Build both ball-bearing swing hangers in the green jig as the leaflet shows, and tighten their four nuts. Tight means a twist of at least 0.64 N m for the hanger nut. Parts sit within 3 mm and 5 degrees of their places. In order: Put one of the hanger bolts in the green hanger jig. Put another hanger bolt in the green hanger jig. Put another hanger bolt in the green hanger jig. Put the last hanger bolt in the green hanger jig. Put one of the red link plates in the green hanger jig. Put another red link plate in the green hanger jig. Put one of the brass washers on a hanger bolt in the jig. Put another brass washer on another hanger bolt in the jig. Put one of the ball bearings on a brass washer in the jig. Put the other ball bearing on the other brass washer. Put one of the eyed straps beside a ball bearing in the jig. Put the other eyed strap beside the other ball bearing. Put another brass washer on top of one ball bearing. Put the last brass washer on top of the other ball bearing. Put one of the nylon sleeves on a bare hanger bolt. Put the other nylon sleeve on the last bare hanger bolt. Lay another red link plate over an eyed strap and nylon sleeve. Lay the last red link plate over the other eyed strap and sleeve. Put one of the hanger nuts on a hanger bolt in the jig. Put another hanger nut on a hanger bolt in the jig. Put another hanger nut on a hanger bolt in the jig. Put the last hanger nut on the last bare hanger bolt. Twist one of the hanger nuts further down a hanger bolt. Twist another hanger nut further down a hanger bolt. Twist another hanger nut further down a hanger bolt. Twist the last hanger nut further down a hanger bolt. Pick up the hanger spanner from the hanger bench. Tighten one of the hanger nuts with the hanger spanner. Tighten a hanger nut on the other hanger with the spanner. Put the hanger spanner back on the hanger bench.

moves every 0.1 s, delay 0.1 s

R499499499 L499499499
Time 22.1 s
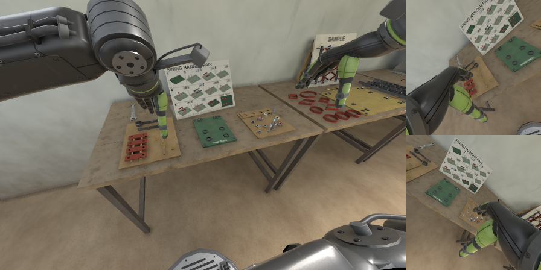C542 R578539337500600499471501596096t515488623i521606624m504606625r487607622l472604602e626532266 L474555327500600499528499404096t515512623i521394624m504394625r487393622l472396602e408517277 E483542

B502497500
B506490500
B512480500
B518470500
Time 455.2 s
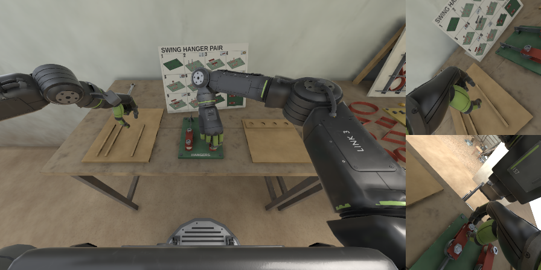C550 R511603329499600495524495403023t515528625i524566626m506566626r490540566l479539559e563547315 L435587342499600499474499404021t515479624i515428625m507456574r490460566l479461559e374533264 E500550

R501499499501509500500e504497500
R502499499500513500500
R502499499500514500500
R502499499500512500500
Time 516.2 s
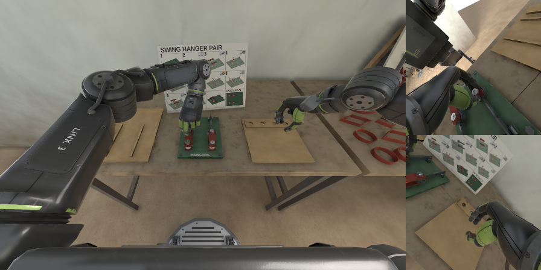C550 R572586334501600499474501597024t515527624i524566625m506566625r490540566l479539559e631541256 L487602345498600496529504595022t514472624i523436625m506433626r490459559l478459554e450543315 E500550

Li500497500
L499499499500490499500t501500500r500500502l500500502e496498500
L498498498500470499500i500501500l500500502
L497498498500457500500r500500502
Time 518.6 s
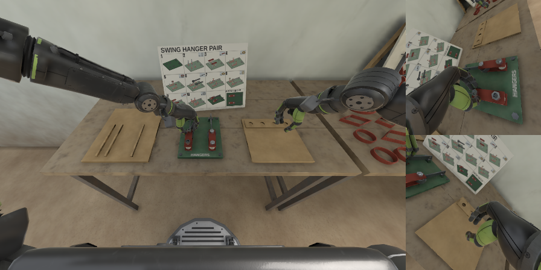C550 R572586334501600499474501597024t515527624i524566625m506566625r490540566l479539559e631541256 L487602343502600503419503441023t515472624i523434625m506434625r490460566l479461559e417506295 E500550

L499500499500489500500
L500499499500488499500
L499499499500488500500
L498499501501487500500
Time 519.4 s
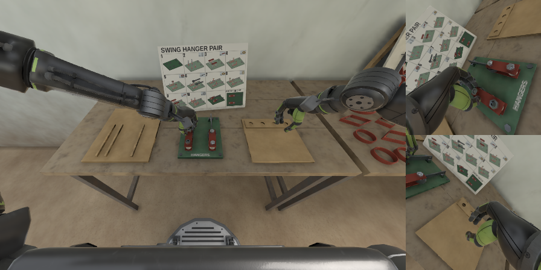C550 R572586334501600499474501597024t515527624i524566625m506566625r490540566l479539559e631541256 L487602343501600503445503416023t515472624i523434625m506434625r490460566l479461559e413513297 E500550

L499500500500469500500
L499499500500457500500e521511516
L500499500501452500500
L501499500501452500500e544502516
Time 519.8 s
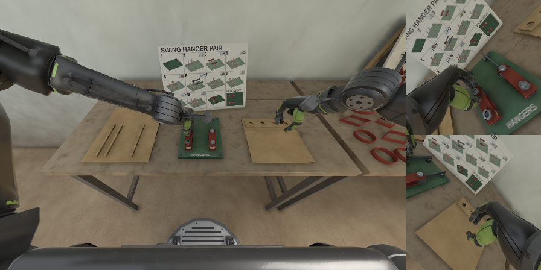C550 R572586334501600499474501597024t515527624i524566625m506566625r490540566l479539559e631541256 L487603344499600504509504401023t515472624i523434625m506434625r490460566l479461559e421516303 E500550

L501499500501452500500e544507516
L500499501500452500500e533527519
L499500501500451500500
L498501499499459501500
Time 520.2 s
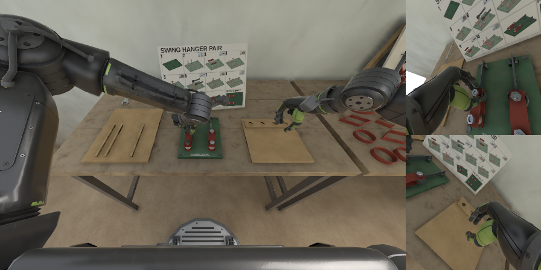C550 R572586334501600499474501597024t515527624i524566625m506566625r490540566l479539559e631541256 L487602345497600504567505426023t515472624i523434625m506434625r490460566l479461559e436524310 E500550

L500499498499478501500
hold
hold
hold
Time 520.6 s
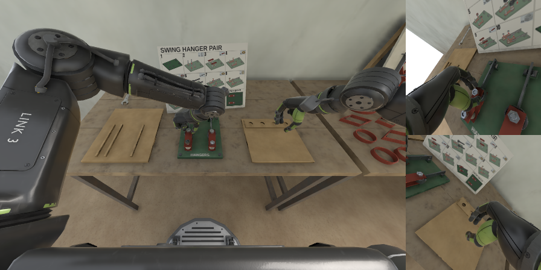C550 R572586334501600499474501597024t515527624i524566625m506566625r490540566l479539559e631541256 L487602344495600502580505440023t515472624i523434625m506434625r490460566l479461559e440526311 E500550

hold
hold
L499500500
hold
hold
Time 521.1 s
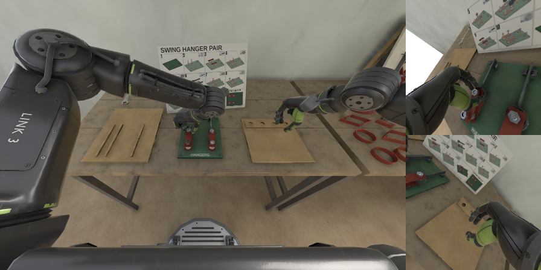C550 R572586334501600499474501597024t515527624i524566625m506566625r490540566l479539559e631541256 L487603344495600502580505440023t515472624i523434625m506434625r490460566l479461559e441526311 E500550

L500499499500500499500
L501499499t500496500i500504500m500505500
L501499499
Lt500496500m500506499
Lt500496500i500504500m500501499
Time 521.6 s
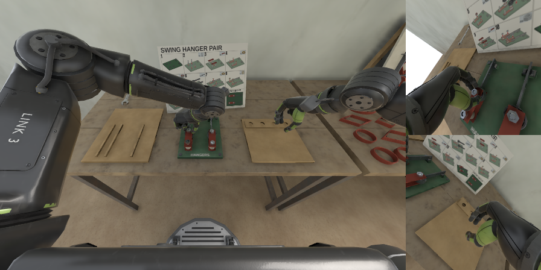C550 R572586334501600499474501597024t515527624i524566625m506566625r490540566l479539559e631541256 L488603344496600502580504440016t515469624i523437625m506437626r490460566l479461559e441526311 E500550

Lt500499500i500499500m500502499
Lt500495498i500501499m500504498r500500498l500500498
L499499499500503500500t501493498i500502499m500506498r500500497
L499499498500520500500l501500497
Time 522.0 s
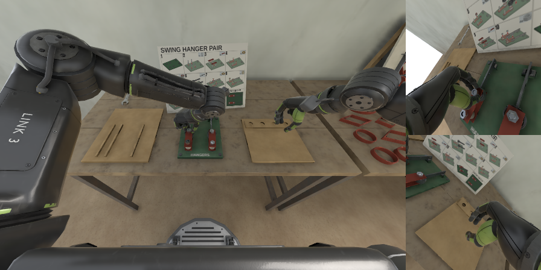C550 R572586334501600499474501597024t515527624i524566625m506566625r490540566l479539559e631541256 L488603344496600502579504439013t515467624i523439625m506438625r490460565l479461559e440526311 E500550

L499499498500538499500m500506498r500500497
L498499498500546499500t499494498i500502500m500506498r500500497l501499497
L498498498501548500500e458494488
L498498498501548500500r500500497l500500498
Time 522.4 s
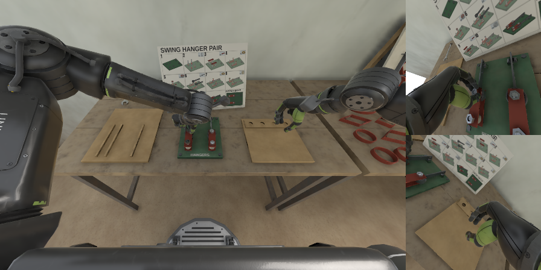C550 R572586334501600499474501597024t515527624i524566625m506566625r490540566l479539559e631541256 L488603344498600503526504404010t517465624i524441624m507439625r490460561l479460555e425523308 E500550

L498499498500548500500t498493498m499506498l500500498e455500483
L498499498500548499500r500499497l500500498
L498499498500547499500e465502482
L498499499500538499500t497494499m500506498l500499498
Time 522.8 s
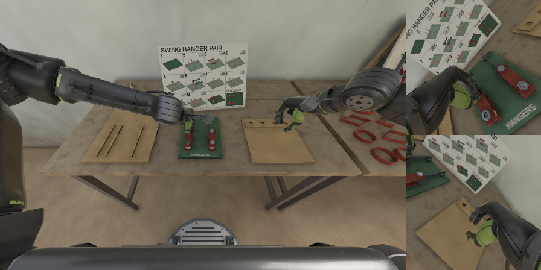C550 R572586334501600499474501597024t515527624i524566625m506566625r490540566l479539559e631541256 L487603343500600504464503407009t517465623i524441624m506439625r491460558l479460553e407524300 E500550

L498499499500530499500e493491491
L499499499499526500500r499499499
L498499500499524500500
L498499500500523500500e490514500
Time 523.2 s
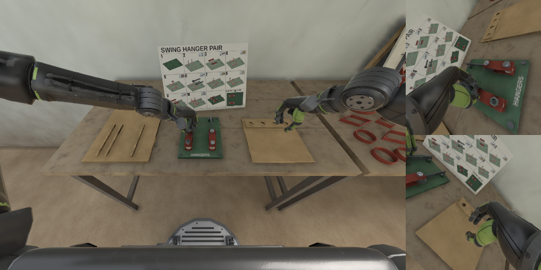C550 R572586334501600499474501597024t515527624i524566625m506566625r490540566l479539559e631541256 L487603343502600502426503433009t516465624i524442624m506439626r490459557l478459551e406520297 E500550

L498499500501523500500t497494497r500499499l500499499e482533502
L498499500500523500500e484541504
L498499500500524500500e489543505
L498498500500529499500e494548506
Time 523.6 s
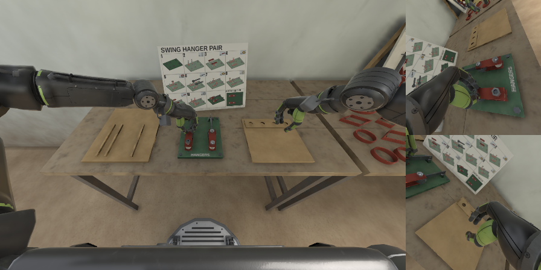C550 R572586334501600499474501597024t515527624i524566625m506566625r490540566l479539559e632541256 L487603344503600501406503466009t516465623i524442624m506440626r490458556l478458551e399536299 E500550

L498498500500536499500
L498499501501542500500
L499499501501546500500
L499498501500548500500
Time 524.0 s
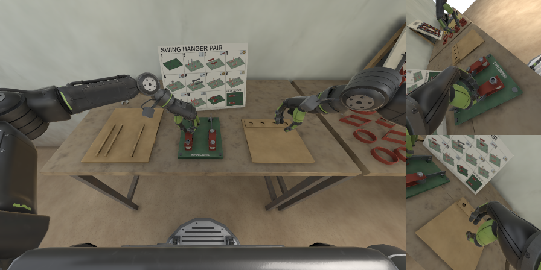C550 R572586334501600499474501597024t515527624i524566625m506566625r490540566l479539559e632541256 L487603344504600499403504525009t516465623i524442624m506439626r490458556l478458550e406550304 E500550

L499498501500548500500
L500499501501548501500e551502521
L500499501501549501500t496494498r500499500e554492518
L500498501501550501500
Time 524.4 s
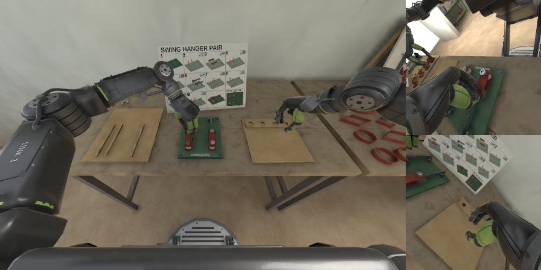C550 R572586334501600499474501597024t515527624i524566625m506566625r490540566l479539559e631541256 L487603344503600497437505578009t516465623i524442624m506439626r490458556l478458550e426552313 E500550

L500498501501548501500
L501499500501548502500e552491505
L501499500501546502500e547477501
L500498500501538502500e536475498
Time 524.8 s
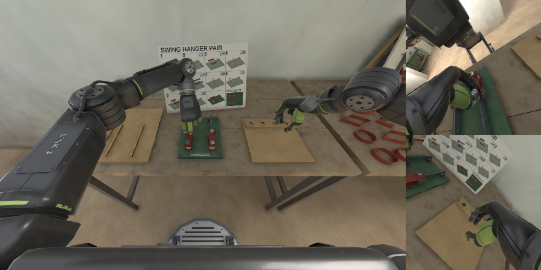C550 R572585334501600499474501597024t515527624i524566625m506566625r490540566l479539559e631540256 L487602344501600495504505600009t515465623i524442624m506439626r490457556l478458550e446547315 E500550

L499498500501521501500
hold
hold
Lt498495499m500507497
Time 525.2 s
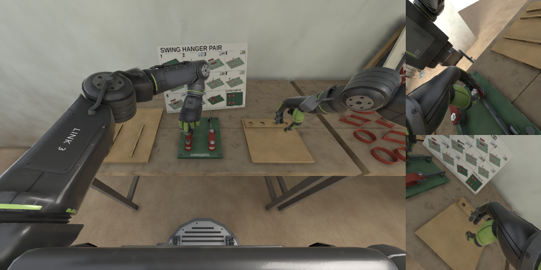C550 R572586334501600499474501597024t515527624i524566625m506566625r490540566l479539559e631541256 L487603345500600495530505595010t515465623i524442624m506439626r490457556l478458550e450544315 E500550

hold
hold
L500498499
hold
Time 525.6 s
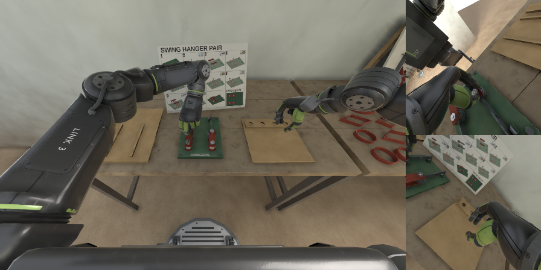C550 R572586334501600499474501597024t515527624i524566625m506566625r490540566l479539559e631541256 L487603345499600496530504595010t515466624i524442624m506439626r490457556l478458550e450544315 E500550

hold
Lm500506497
Lt499498499m500503499
Lt500501500i500499500m500499500
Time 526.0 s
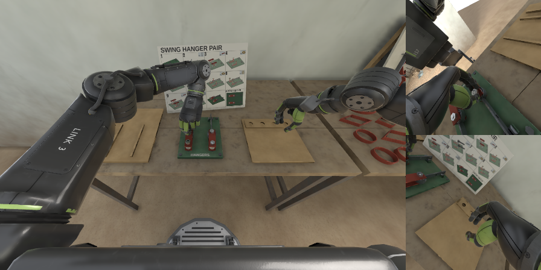C550 R572586334501600499474501597024t515527624i524566625m506566625r490540566l479539559e631541256 L487603345499600496530504595010t515466624i524442624m506439626r490457556l478458550e450544315 E500550

Lt500503500i500497500m500497500
Lt500505500i500495500m500496500
Lt500504500
Lm500498500
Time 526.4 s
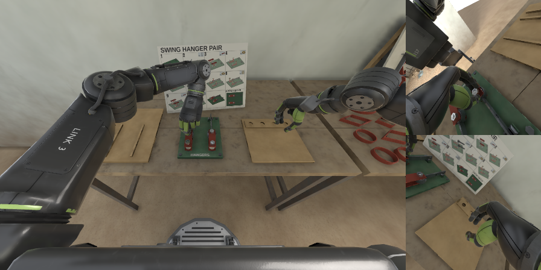C550 R572586334501600499474501597024t515527624i524566625m506566625r490540566l479539559e631541256 L487602345499600496530504595017t515469624i524438624m506436626r490457556l478458550e450544315 E500550

Lm500498499r500501502l500501501
L499499499500499500500i500498501r500502506l501502505
L498498499500484500500t500501501m500499500r500501504l500502504e492500500
L497498498500465500500r500503504l501501506
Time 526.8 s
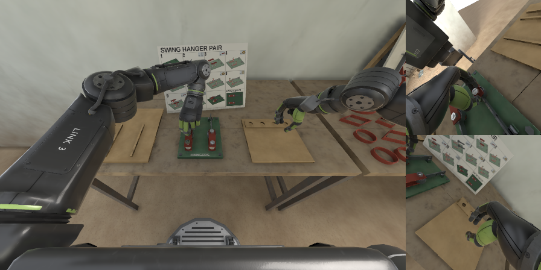C550 R572586334501600499474501597024t515527624i524566625m506566625r490540566l479539559e631541256 L487602345499600496521504598022t515471624i524435625m506433625r490459560l478460554e449544315 E500550

L495498498500454500500i500499500m500501500r500502504e462497499
L496499498500452500500l501500504
L498498497500452500500l500500502
L499498497500451499500r500500502
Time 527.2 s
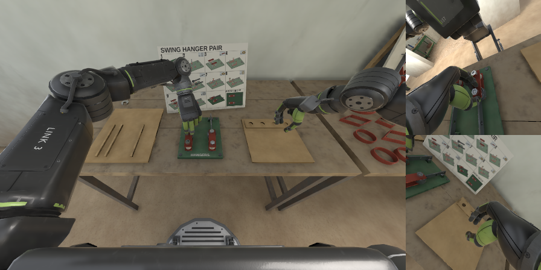C550 R572586334501600499474501597024t515527624i524566625m506566625r490540566l479539559e631541256 L486602344501600497445503583022t515472625i524434625m506434625r490461564l479461559e430543313 E500550

L499498497500451499500r500499501l500500501
L499499497500452499500r500499501
L499499497501452499500r500499501
L500499497501451499500e464481478
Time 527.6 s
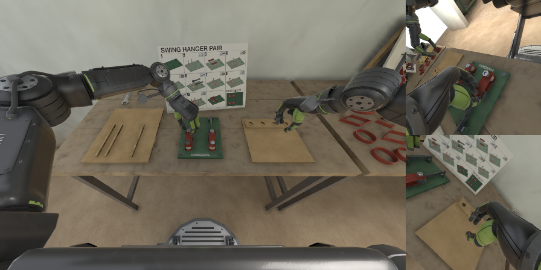C550 R572586334501600499474501597024t515527624i524566625m506566625r490540566l479539559e632541256 L486602344502600499403503525022t515472625i524434625m506434625r490460566l479461560e409540306 E500550

L501499497500452499500
L500499498500455499500e489462482
L500499498501465499500
L500498498501479499500
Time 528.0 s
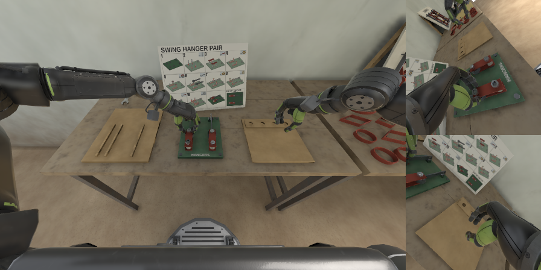C550 R572586334501600499474501597024t515527624i524566625m506566625r490540566l479539559e631541256 L486602344503600502405503468022t515472625i524434625m506434625r490460566l479461560e404525298 E500550

L500499498500488500500
L500500499500490500500
L500499499500491500500
L500499499500491500500
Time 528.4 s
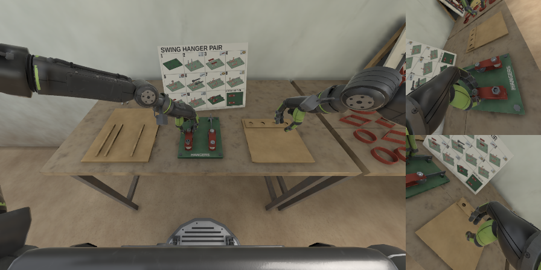C550 R572586334501600499474501597024t515527624i524566625m506566625r490540566l479539559e631541256 L487602344503600502411503455022t515472625i524434625m506434625r490460566l479461560e408516297 E500550

L499499498500490500500
L499499499500490500500
L499499499500491501500e520480497
L499499499500491501500e512488498
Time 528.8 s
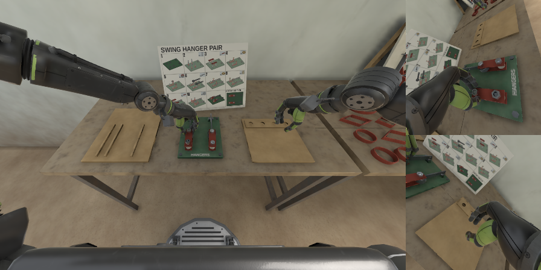C550 R572586334501600499474501597024t515527624i524566625m506566625r490540566l479539559e631541256 L486602344502600502419503441022t515472625i524434625m506434625r490460566l479461560e416507295 E500550

L499499499500489500500e506494499
L499500499500488500500e499501500
L499499499501488500500
L499499500501488499500
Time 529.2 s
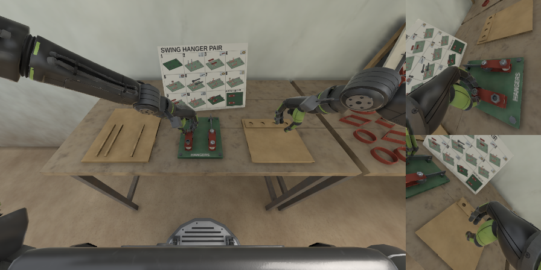C550 R572586334501600499474501597024t515527624i524566625m506566625r490540566l479539559e631541256 L486602343501600503429503430022t515472625i524434625m506434625r490460566l479461560e416507295 E500550

L499499500501488499500
L499499499500488500500
L499499499500488500500
L500499499500487500500
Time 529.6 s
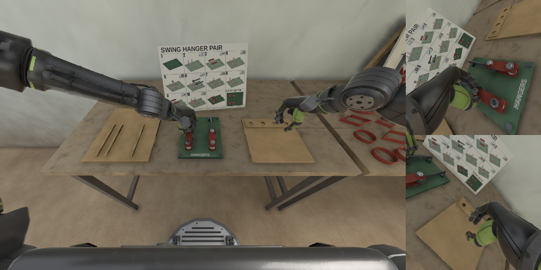C550 R572586334501600499474501597024t515527624i524566625m506566625r490540566l479539559e631541256 L486602343501600503445503417022t515472625i524434625m506434625r490460566l479461560e412512297 E500550

L499499500500477500500
L499500500500463500500e515511514
L500500500501454500500
L501499500501452500500
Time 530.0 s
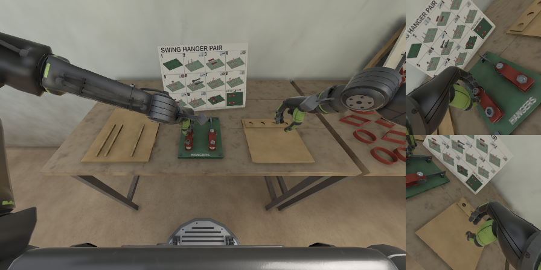C550 R572586334501600499474501597024t515527624i524566625m506566625r490540566l479539559e632541256 L487603344500600504498504400022t515472625i524434625m506434625r490460566l479461560e418516302 E500550

L501499501500452501500
L500499501500452501500e539515517
L500499500500452500500e531528518
L499500499500452500500
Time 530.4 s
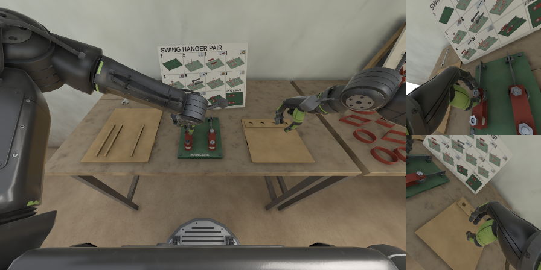C550 R572586334501600499474501597024t515527624i524566625m506566625r490540566l479539559e631541256 L487602344497600503565504424022t515472625i524434625m506434625r490460566l479461560e434522309 E500550

L499500499500467501500
L500499499500486501500
hold
hold
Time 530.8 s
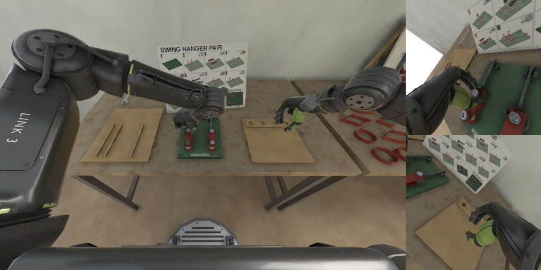C550 R572586334501600499474501597024t515527624i524566625m506566625r490540566l479539559e631541256 L487602344495600503580505440022t515472625i524434625m506434625r490460566l479461560e440526311 E500550

hold
hold
L501499499500500499500
L502499498t500494499i500504500m500505500
hold
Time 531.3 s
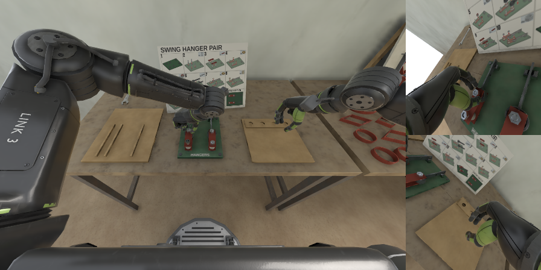C550 R572586334501600499474501597024t515527624i524566625m506566625r490540566l479539559e631541256 L487602344496600503580505440022t515472625i524434625m506434625r490460566l479461560e440526311 E500550

Li500504500m500505500
Lt501500500i500499500m500501500
Lt501496499i500501500m500502499r500500499l500500499
Lt501492498i499503499m500504498r500500497l500500497
L499499499500504500500l501500497
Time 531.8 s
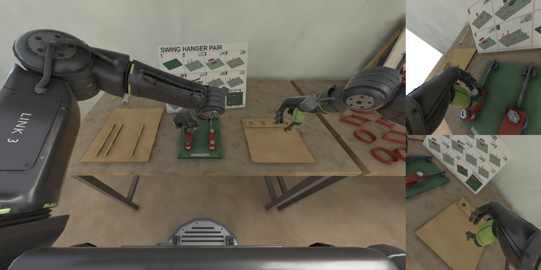C550 R572586334501600499474501597024t515527624i524566625m506566625r490540566l479539559e631541256 L488602344496600503580505440012t515466624i523439625m506438625r490460565l479460559e440526311 E500550

L499499499500520500500t501492498i499504499m500506498r500500497
L498499498500538500500r500500497l501499498
L498499498500546499500t500493498l500500498e461491490
L498499498500547499500r500500497l500500498
